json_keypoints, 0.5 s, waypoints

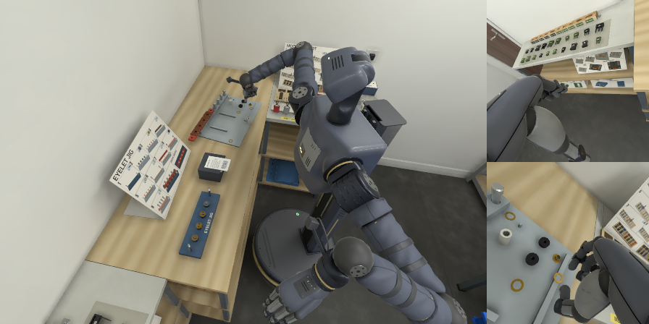R 209 -684 100, 0 0 -100, -44 -90 -1, 15, tips 18 26 107, 17 68 108, 6 43 74, -10 40 66, -22 39 59. L 327 442 316, 0 0 -100, -97 -26 0, 96, tips 15 12 123, 21 -106 124, 4 -106 125, -13 -107 122, -28 -104 102. Base. Camera 475 560 990, -13 -64 -76, -98 17 2
{"right": {"points": [208.6, -683.9, 220.1, 216.8, -668.1, 100.2, 201.4, -699.0, 100.1], "thumb": [17.6, 26.0, 106.7], "index": [17.1, 67.8, 108.2], "middle": [6.0, 43.2, 74.2], "ring": [-9.7, 39.8, 65.9], "little": [-21.6, 38.6, 59.1]}, "left": {"points": [327.5, 441.8, 435.9, 271.3, 427.0, 316.0, 383.4, 456.7, 315.8], "thumb": [15.1, 12.0, 123.1], "index": [21.1, -105.7, 124.2], "middle": [4.0, -106.2, 125.3], "ring": [-12.6, -106.9, 121.5], "little": [-28.2, -104.4, 102.2]}, "base": [0.0, 0.0, 0.000]}

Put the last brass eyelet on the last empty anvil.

{"right": {"points": [171.8, -752.3, 185.2, 181.2, -738.2, 65.2, 162.8, -766.7, 65.2], "index": [17.4, 67.5, 108.3], "middle": [5.8, 43.1, 73.6], "ring": [-9.7, 39.9, 65.7], "little": [-21.3, 38.9, 58.3]}, "left": {"points": [327.7, 441.2, 435.9, 271.5, 426.4, 316.0, 383.6, 456.2, 315.8]}, "base": [0.0, -0.1, 0.000]}
